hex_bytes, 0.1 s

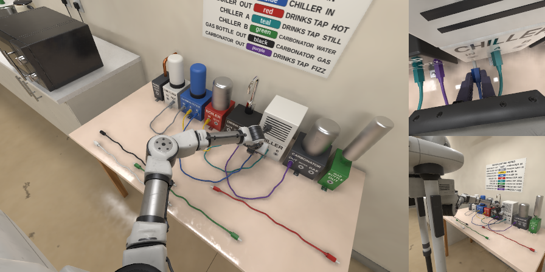R 270 771 572, 26 89 36, 82 -1 -57, 17. Base. Camera 829, 3 76 65, 100 -3 0

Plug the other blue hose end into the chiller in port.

81C80580F800800800FFF800800800
